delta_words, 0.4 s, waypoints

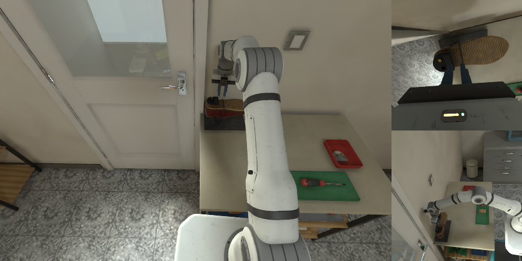R 132 597 737, 0 100 0, 99 0 -13, 17. Base. Head 5 50. Camera 820, 0 77 64, 100 0 0

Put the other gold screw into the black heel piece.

R right 154 down 7 near 58 cw 21 B500500500 E500499
